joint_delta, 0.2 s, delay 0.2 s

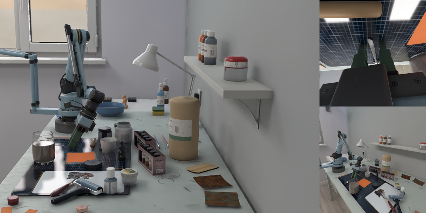R joints -34 25 154 -27 98 -76, 294 82 803, 15 -45 -88, 95 32 -1, 26. Camera 1924 546 1315, -98 -7 -21, -7 100 1

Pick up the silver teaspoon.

R500499501501498501475
